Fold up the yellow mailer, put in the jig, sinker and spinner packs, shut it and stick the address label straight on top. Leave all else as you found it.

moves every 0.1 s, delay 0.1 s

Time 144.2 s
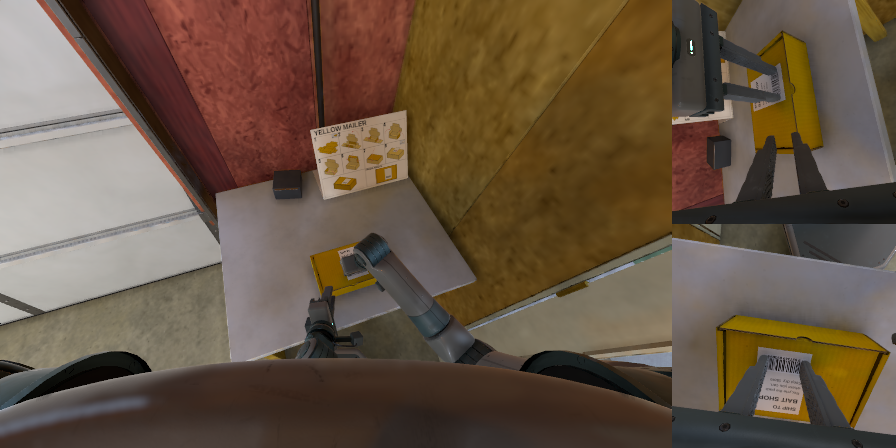C558 R518709335493598521405500468046e578659258 L496698312507566574522572434038e440653195 E500557

R533459504510500503500 L476477491
R550465508511500504500 L483483493
R559472510510500504500 L491491496
R557480510509500503500
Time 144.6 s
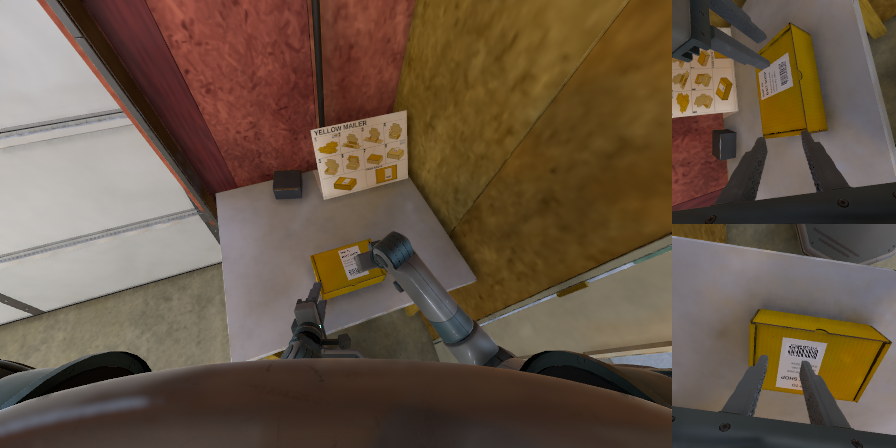C558 R529697337489594531405500468046e587658255 L489691310508566574522571434050e433651192 E500557

R548485508507500502500
R530491505
R515494502 L499499499
R504498500501500500500
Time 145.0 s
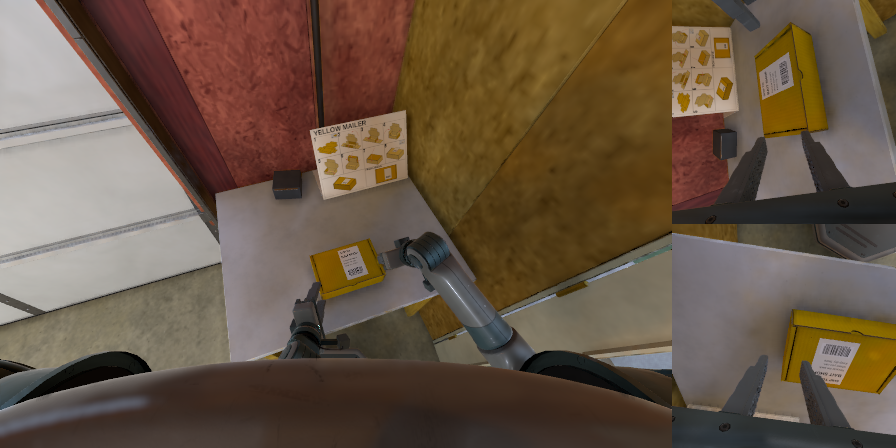C558 R543693340487592538405499468046e602654250 L489691310507566574522572434050e432651192 E500557

hold
hold
hold
hold
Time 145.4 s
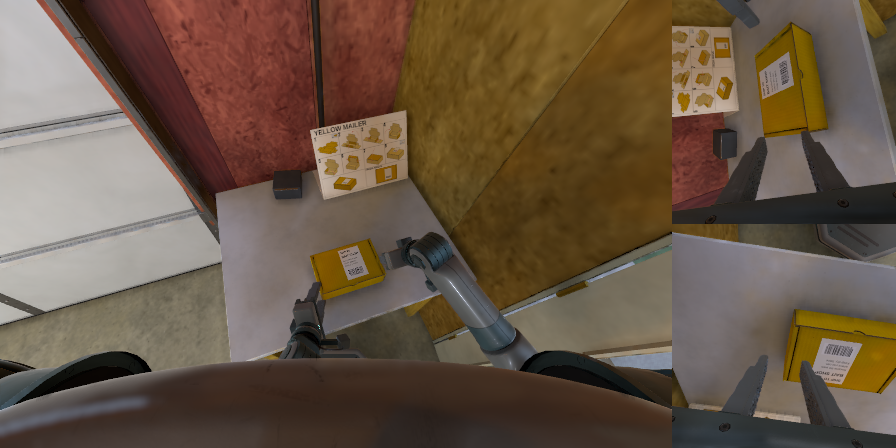C558 R544692340487591538405500468046e603653250 L489691309507566574522572434050e432651192 E500557

R499499499
hold
hold
hold
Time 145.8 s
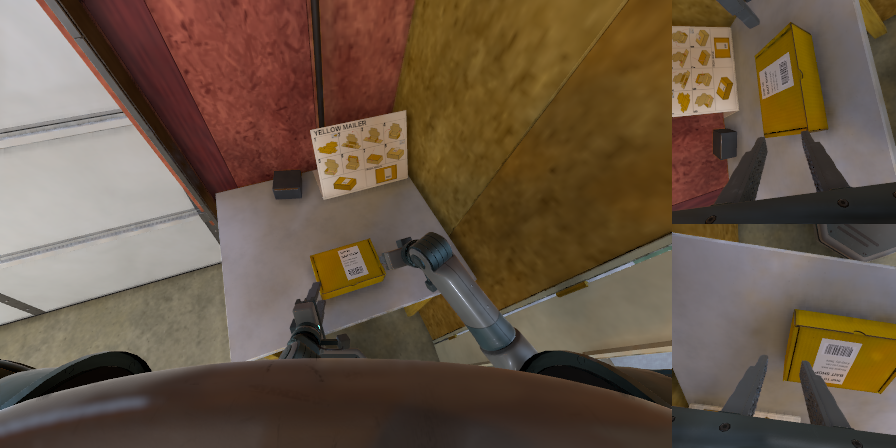C558 R544692340487591538405500468046e603653250 L489691309507566574522572434050e432651192 E500557

hold
hold
hold
hold
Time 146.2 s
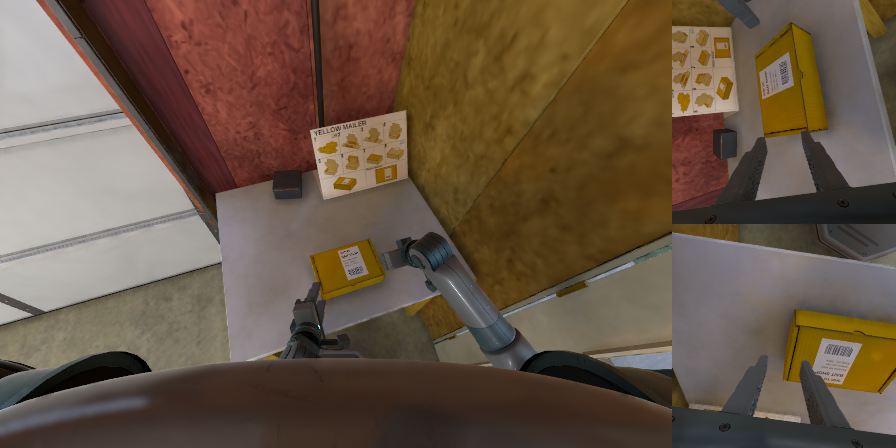C558 R544692340487591538405500468046e603653250 L489691309507566574522572434050e432651192 E500557

done
